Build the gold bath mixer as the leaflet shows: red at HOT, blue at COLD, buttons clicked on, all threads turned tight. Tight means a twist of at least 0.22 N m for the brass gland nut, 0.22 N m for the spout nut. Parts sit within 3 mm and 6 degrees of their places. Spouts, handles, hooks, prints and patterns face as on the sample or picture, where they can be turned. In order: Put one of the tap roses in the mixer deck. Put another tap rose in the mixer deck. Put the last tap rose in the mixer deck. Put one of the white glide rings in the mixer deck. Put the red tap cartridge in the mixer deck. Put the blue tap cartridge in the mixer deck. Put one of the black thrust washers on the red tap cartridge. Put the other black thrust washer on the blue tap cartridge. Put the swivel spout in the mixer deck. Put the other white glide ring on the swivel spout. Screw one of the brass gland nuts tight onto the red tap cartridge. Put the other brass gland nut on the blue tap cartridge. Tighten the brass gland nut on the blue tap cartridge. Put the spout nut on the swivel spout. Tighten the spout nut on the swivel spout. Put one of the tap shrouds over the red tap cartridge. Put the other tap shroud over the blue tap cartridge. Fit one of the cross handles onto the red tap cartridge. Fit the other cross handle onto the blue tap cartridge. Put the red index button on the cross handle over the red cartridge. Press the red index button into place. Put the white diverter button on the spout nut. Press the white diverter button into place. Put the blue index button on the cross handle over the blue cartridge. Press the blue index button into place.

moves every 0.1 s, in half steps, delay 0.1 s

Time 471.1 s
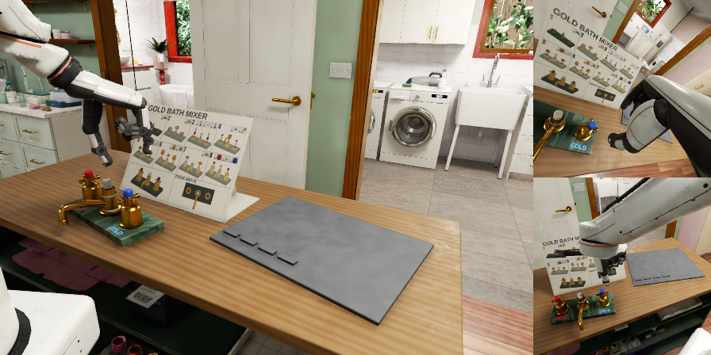C520 R422557440508599507576489564044t521521677i522612678m509562605r486557594l470555585e412445322

hold
hold
R500500498
hold
hold
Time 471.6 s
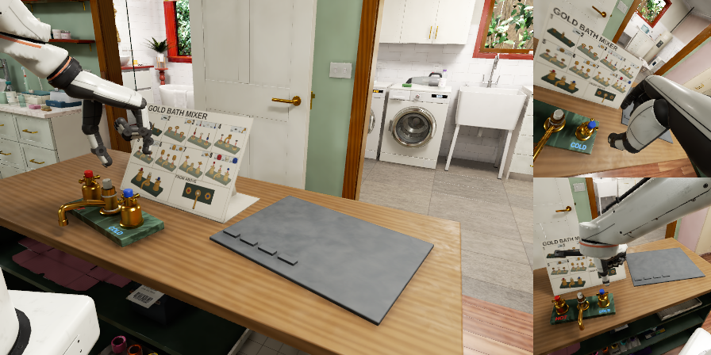C520 R422557440508599507576490564044t521521677i522612678m509562605r486557594l470555585e412445322

hold
